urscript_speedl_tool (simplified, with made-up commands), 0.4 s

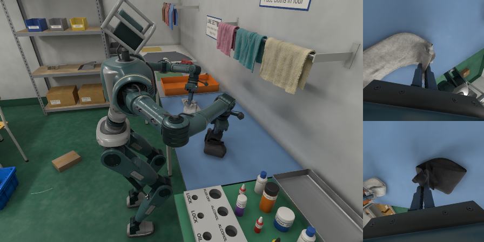R 168 569 852, -7 92 39, 13 39 -91, 5. L 53 596 1210, -15 92 -37, -36 -40 -84, 7. Base. Camera 1472, 0 52 86, 100 0 0

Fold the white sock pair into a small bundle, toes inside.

right: speedl(in_tool([-0.006, 0.111, 0.004, 0.26, 0.06, 0.11]), a=5)
right: rq_move(242)
left: speedl(in_tool([-0.005, -0.081, 0.006, -0.26, 0.06, -0.12]), a=5)
left: rq_move(239)
set_base([0.000, 0.000, 0.000])
